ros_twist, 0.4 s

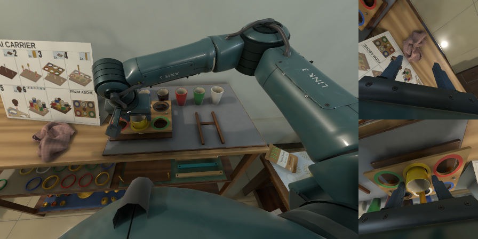R 454 36 889, 41 -6 -91, 18 98 1, 61. L 444 367 1036, 12 -6 -99, -48 87 -11, 70. Base. Head -14 46. Camera 107 -20 1211, 67 -17 -72, -25 -97 0

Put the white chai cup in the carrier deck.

right_twist: {linear: {x: 0.004, y: -0.013, z: 0.166}, angular: {x: 0.00, y: 0.00, z: 0.00}}
right_gripper: {position: 0.061}
left_twist: {linear: {x: 0.000, y: 0.000, z: 0.000}, angular: {x: 0.00, y: 0.00, z: 0.00}}
left_gripper: {position: 0.070}
cmd_vel: {linear: {x: 0.000, y: 0.000}, angular: {z: 0.000}}
head: {pan: 0.00, tilt: 0.00}
